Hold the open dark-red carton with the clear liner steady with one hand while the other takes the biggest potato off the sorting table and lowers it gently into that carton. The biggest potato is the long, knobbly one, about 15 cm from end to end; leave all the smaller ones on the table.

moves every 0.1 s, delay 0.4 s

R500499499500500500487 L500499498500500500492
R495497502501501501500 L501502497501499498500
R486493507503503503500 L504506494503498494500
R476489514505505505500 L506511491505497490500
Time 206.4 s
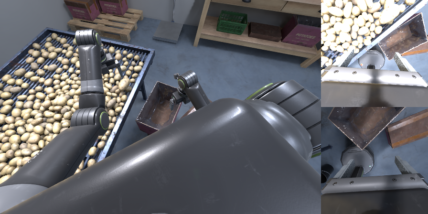C564 R529666335500600500588500547110e567636277 L436633354500600500588500547110e444602285

R469485519506507505500 L508515489507496487500
R465482521506509506500 L510516487507495485500
R464481522505509506500 L511516486507495484500
R464481521504509505500 L512516486507495485500
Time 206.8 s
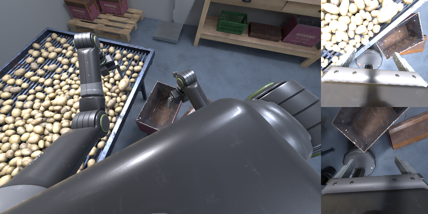C564 R525664338497600503590502544102e564636278 L438635353506600503587493548102e443604283

R465480521504509504500 L512516486507495485500
R465480521503508504500 L512515485506495484500
R464480520502508504500 L512515484506495484500
R464479520502509503500 L512515483505495484500
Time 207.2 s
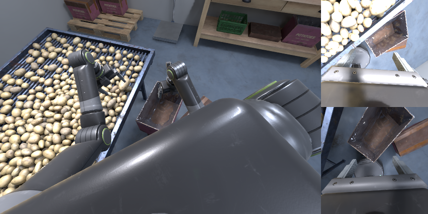C564 R508655349489599512595507530097e549636288 L443644347530594516578466553102e443617271

R465479520502509502500 L512515482505495484500
R465479519501508502500 L513515481505495484500
R466479519500508502500 L514516480504494484500
R466478519500508501500 L515516479503494484500
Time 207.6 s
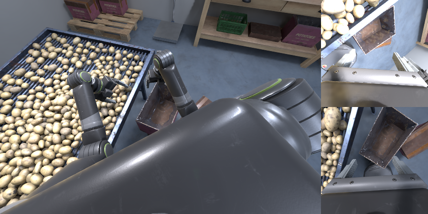C564 R494648358486598517597511519097e538633295 L448650342548584526564446555102e444624262

R466478518500508500500 L516516478503493484500
R467478517499508499500 L517517478504492484500
R468477517498507499500 L518518477504492485500
R468476517498507498500 L519520475504491486500
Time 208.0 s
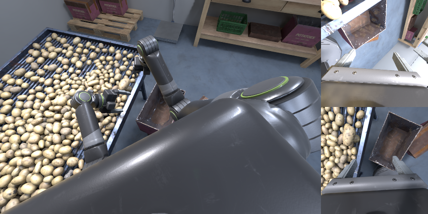C564 R479639368486597519599513506097e524626306 L454657334564568536544429555102e446631248

R468476516498508497500 L519521475505491486500
R469476514498508497500 L518523477507491488500
R471476514498508498500 L515525479509491490500
R472477514498507498500 L512525482511491492500
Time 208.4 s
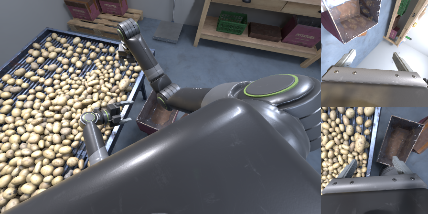C564 R462628377491598518599510493097e508611319 L463667322573547550515418555102e454637229

R473478513499507497500 L509525486512491495500
R475479511500507498500 L507522490512491497500
R477480510501506499500 L506520492512491498500
R482482508501505500500 L504517494510491498500
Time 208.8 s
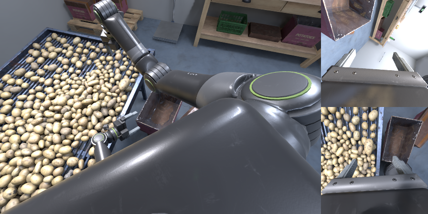C564 R448618384498599515598505480097e497592328 L469678314571527565494410544102e461637216

R488486505501504500500 L503513495506492499500
R494492503 L502508497503495500500
L501502498501498500500
hold
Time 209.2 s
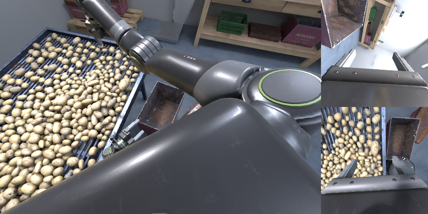C564 R438609389502599515596502470097e489572332 L472687310562511578485405526102e462637213

L501500500500500500500
L501500500
hold
hold
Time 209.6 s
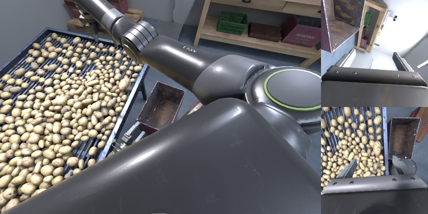C564 R436607391503599515595502469097e487566333 L472689309558509581483404522102e462637213

hold
R503498496 L501498498
hold
hold
hold
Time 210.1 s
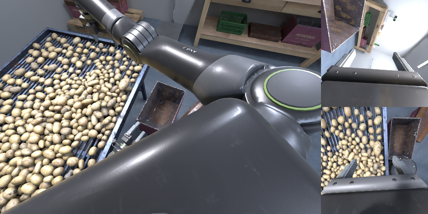C564 R436607391503599515595502469097e487566333 L472689309558509581483404522102e462637213

hold
R501501498 L501501499
R502504498e499502501 L501505499e498506502
R502509498e499508501 L500510500e499512502
R502514498e499512501 L500514500e499517501
R501518499e499515501 L501518499e499519502
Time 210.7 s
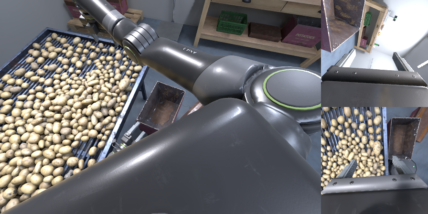C564 R436607390503599515595502469097e488567332 L472689309558509581483404522102e462637213

R502522499e499517500 L501522499e497521503
R502525498e500519500 L500525499e494521505
R502522498e499518500 L500523499e495520504
R501519498e499516500 L500519500e498520502
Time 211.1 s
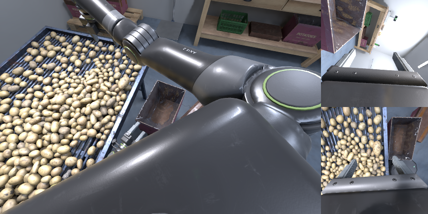C564 R436607390503599515595502469097e488569333 L472689309558509581483404522102e462638213

R501518498e499516501 L501518500e499520501
R502519498e499516501 L501519499e499520502
R502519498e499516500 L500520499e498520502
R502518498e499516501 L500519499e498520502
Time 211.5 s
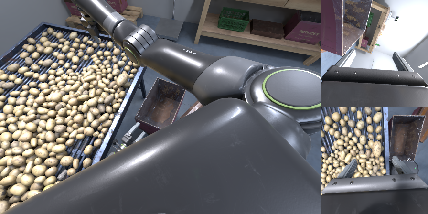C564 R436609390503599515595502469097e488569332 L472691309558508581483404522102e461638214

R501519498e499516500 L500519500e498520502
R501519498e499516501 L501519499e499520502
R502517498e499516501 L501518499e499520501
R502518498e499516501 L501519499e499520502
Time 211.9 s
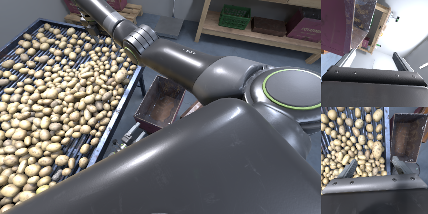C564 R436609390503599515595502469097e488569332 L472691309558509581483404522102e461638214

R502519499e499516501 L500519500e499520502
R501519499e499516501 L500519500e499521502
R501520499e499517500 L500521499e498521502
R502520498e499518500 L501521499e498521502
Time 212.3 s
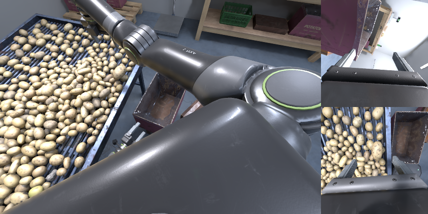C564 R436609390503599515595502469097e488569332 L472691309558509581483404522102e461638214

R502519498e499518500 L500519500e499520501
R501519498e499517500 L500518500e499520501
R501519498e499516500 L501519499e499520501
R501519498e499516500 L501519499e499520502
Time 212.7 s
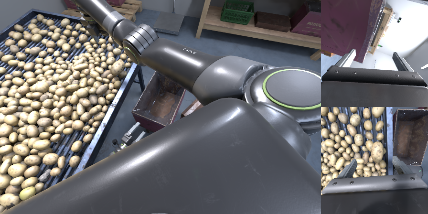C564 R436609390503599515595502469097e488569333 L472691309558509581483404522102e461638214

R502519499e500517501 L501519499e499520502
R502518499e500516501 L500519500e499520501
R502515498e499515501 L500516500e501520499
R501511498e499512501 L500511499e503517498
